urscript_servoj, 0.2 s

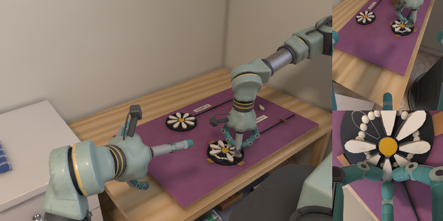R joints 111 45 -121 120 -108 82 -74, 423 -220 825, 0 0 -100, 51 -86 0, 15, tips 0 -16 133, 13 8 133, -13 7 132. L joints 47 48 -15 132 -109 91 -93, 417 127 1015, 29 -83 -48, -78 -49 39, 142, tips 0 82 147, 71 -41 147, -71 -41 147. Torso joints 248. Base. Camera 12 445 1430, 64 -57 -52, -68 -73 -3
servoj([1.9422, 0.7829, -2.1142, 2.1007, -1.8854, 1.4267, -1.2868]) # right
rq_move(228) # right
set_thumb([0.000, -0.016, 0.133]) # right
set_index([0.013, 0.008, 0.133]) # right
set_middle([-0.013, 0.007, 0.132]) # right
servoj([0.8284, 0.8368, -0.2632, 2.2991, -1.9073, 1.5841, -1.6314]) # left
rq_move(0) # left
set_thumb([0.000, 0.082, 0.147]) # left
set_index([0.071, -0.041, 0.147]) # left
set_middle([-0.071, -0.041, 0.147]) # left
set_torso([0.248])
set_base([0.000, 0.000, 0.0000])

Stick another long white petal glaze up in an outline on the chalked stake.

servoj([1.9336, 0.7831, -2.1167, 2.1004, -1.8933, 1.4196, -1.2820]) # right
rq_move(254) # right
set_thumb([0.000, -0.010, 0.130]) # right
set_index([0.007, 0.002, 0.128]) # right
set_middle([-0.008, 0.003, 0.129]) # right
set_base([0.000, 0.000, 0.0001])
